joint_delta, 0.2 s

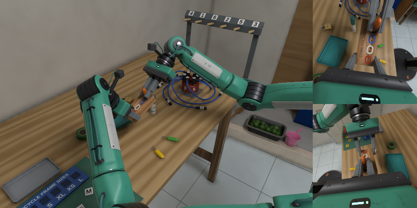R joints 61 3 -33 72 -105 88 -44, 695 82 209, -2 77 -64, 100 3 0, 12. L joints 59 28 -37 78 86 -92 127, 702 149 150, 2 -65 -76, -100 -2 -1, 49. Torso joints 580. Camera 180 558 648, 57 -59 -57, -72 -70 0

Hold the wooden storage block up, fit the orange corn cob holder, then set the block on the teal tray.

R497502499503497497504489 L500500501500501501500490
